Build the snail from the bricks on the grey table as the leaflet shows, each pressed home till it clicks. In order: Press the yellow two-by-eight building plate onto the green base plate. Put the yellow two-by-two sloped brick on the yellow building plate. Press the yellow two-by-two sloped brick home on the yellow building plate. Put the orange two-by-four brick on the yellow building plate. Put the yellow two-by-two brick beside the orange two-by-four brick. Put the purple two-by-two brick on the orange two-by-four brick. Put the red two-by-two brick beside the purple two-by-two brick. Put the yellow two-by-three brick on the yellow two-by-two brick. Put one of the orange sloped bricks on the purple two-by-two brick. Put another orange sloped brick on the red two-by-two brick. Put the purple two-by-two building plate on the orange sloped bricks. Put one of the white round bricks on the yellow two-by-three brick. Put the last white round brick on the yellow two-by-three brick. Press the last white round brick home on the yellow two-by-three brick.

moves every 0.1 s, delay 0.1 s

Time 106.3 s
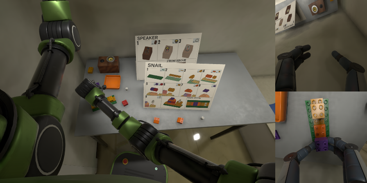C559 R439688344502600495539495408025t500480644i512522646m488522647e510634274 L426558428523588542407507537056t500537646i512464647m488464647e437577348 E512559

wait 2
R500501499
R500502499500501501500
R500502499
R501502499
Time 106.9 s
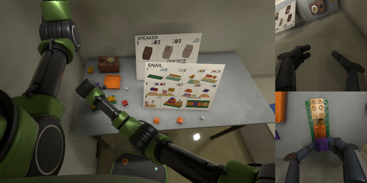C559 R438688344502600495539495408025t500480644i512522646m488522647e510634274 L426558428523588542407507537056t500537646i512464647m488464647e437577348 E512559

R501502499500500500500
hold
R501502499
R501503499
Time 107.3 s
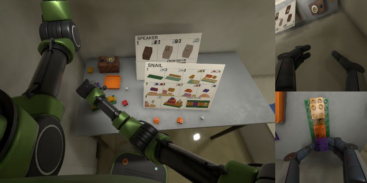C559 R438689344502600495538495408025t500480644i512522646m488522647e510634274 L426558428523588542407507537056t500537646i512464647m488464647e437577348 E512559

R501505499
R501506499t500528487i500472487
R501507499
R501509499
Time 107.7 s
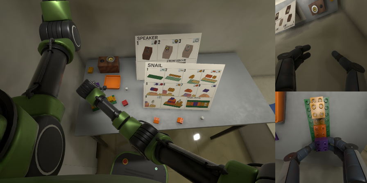C559 R438690344502600495539495408025t500480644i512522646m488522646e510634275 L426558428523588542407507537056t500537646i512464647m488464647e437577348 E512559

R501510499
hold
hold
hold
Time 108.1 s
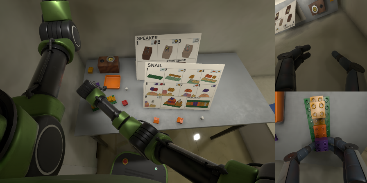C559 R438691345501600495539495408025t500480644i512522646m488522646e510634275 L426558428523588542407507537056t500537646i512464647m488464647e437577348 E512559

hold
R501503498t500515495i500485495m500484495
R501499498t500499500i500499500m500499500
R501497498t500498500i500501500m500501500
R501494498t500498500i500502500m500502500
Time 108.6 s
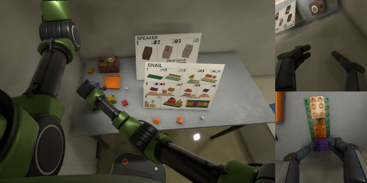C559 R438690344502600495539495408029t500477644i512524646m488524647e510634274 L426558428523588541407507537056t500537646i512464647m488464647e437577348 E512559

R501484498t500497500i500503500m500503500
R503473499t500492500i500508500m500508500
R512464500t500487501i500512500m500512500
R525461501i500509500m500510500
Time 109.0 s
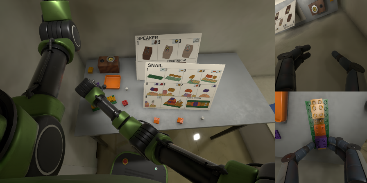C559 R440682344502600495539495408047t500468645i512532646m488532647e511634274 L426558428523588542407507537056t500537646i512464647m488464647e437577348 E512559

R543468502500501500500m500506500
R558479502i500502500
R568491502501502500500
R572500502502502501500t500499500
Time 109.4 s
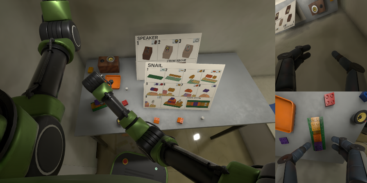C560 R458676345501600496537496407055t500464645i512535646m488536647e520641271 L426558428523588541407507537056t500537646i512464647m488464647e437577348 E512559

R572508501503502501500
R568516500503502500500
R554526499503502500500
R537533499
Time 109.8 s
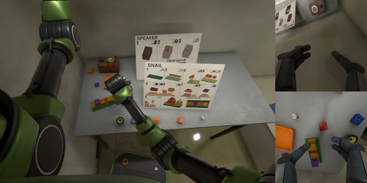C559 R476680346500600499535499406055t500463645i512535646m488536647e533649265 L426558428523588542407507537056t500537646i512464647m488464647e437577348 E512559

R521533499
R510528499
R504518499
R501509498
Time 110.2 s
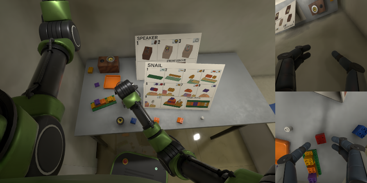C559 R481689346500600500535500406055t500463645i512535646m488536647e538652261 L425558428523588542407507537056t500537646i512464647m488464647e437577348 E512559

hold
hold
hold
hold
R499508500t500505500i500495500m500495500
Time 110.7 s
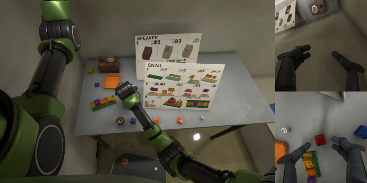C559 R481690346500600500535500406055t500463645i512535646m488536647e538652261 L426558428523588542407507537056t500537646i512464647m488464647e437577348 E512559

R498516500501499500500
R498521500m500495500
R499520499t500505500i500495500m500495500
R500513499t500505500i500496500m500495500
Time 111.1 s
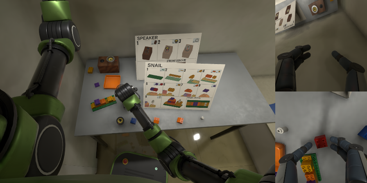C559 R480697346500600500536500407044t500469645i512530646m488530647e538652260 L426558428523588542407507537056t500537646i512464647m488464647e437577348 E512559

R501507499i500496500m500495500
Rt500505500i500496500m500494500
Rt500505500i500496500m500494500
Ri500496500m500494500
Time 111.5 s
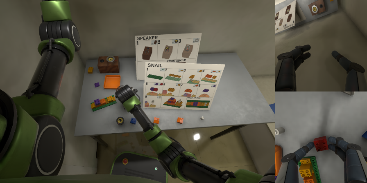C559 R480698346500600500536500407032t500475645i512525646m488524647e538652260 L426558428523588542407507537056t500537646i512464647m488464647e437577348 E512559

Rt500504500i500496500m500494500
Rt500499500i500496500m500499499
Rt500499500i500496500m500500499
Ri500496500
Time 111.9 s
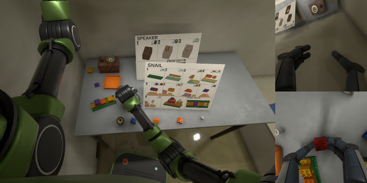C559 R481698346500600500536500407031t500474646i512521646m488523647e538652260 L426558428523588542407507537056t500537646i512464647m488464647e437577348 E512559

Ri500496500
Rt500506498i500497499m500496499
Rt500520493i500487496m500486496
Rt500531486i500478491m500477491
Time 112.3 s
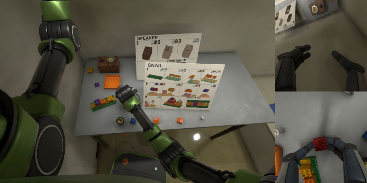C559 R480698346500600500536500407027t500477644i512520646m488522646e538652260 L426558428523588542407507537056t500537646i512464647m488464647e437577348 E512559

Rt500532484i500474489m500474490
Ri500473488m500473489
hold
Rt500530486
hold
R500497499
R500487500
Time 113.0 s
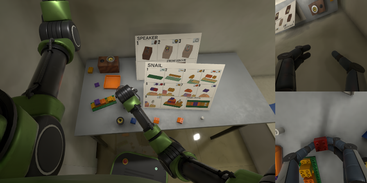C559 R481698346500600500536500407025t500479644i512520646m488522646e538652260 L426558428523588542407507537056t500537646i512464647m488464647e437577348 E512559

R498474500499500500500
R488460501
R475452501498499500500
R458451502498498499500
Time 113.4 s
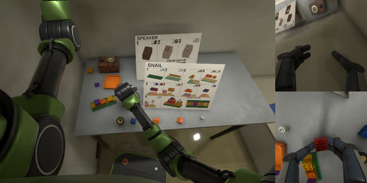C559 R477688346500600499536500407025t500479644i512520646m488522646e535650263 L426558428523588542407507537056t500537646i512464647m488464647e436577348 E512559

R444454502497498499500
R433462502497498499500
R429472501497498499500
R440493500
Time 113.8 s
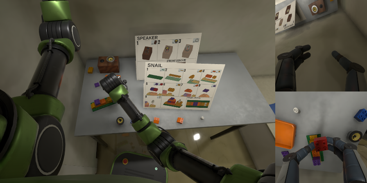C560 R458675347502600496538496408025t500479644i512520646m488522646e521641272 L426558428523588542407507537056t500537646i512464647m488464647e437577348 E512559

R456512499
R476524498
R489525498
R498518498
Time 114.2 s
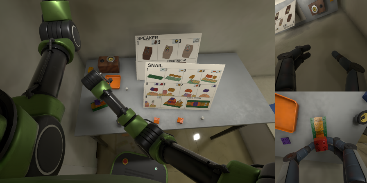C560 R447679347502600495539495408025t500479644i512520646m488522646e515636275 L426558428523588542407507537056t500537646i512464647m488464647e437577348 E512559

hold
hold
hold
hold
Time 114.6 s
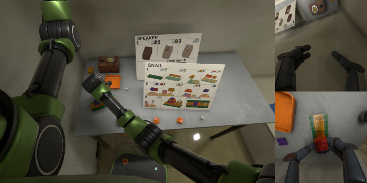C560 R446683347502600495539495408025t500479644i512520646m488522646e515637274 L426558428523588542407507537056t500537646i512464647m488464647e437577348 E512559

Rt500529487i500472487
R501501499500501500500
R500504498499503499500
R500509498499504499500
R500513498
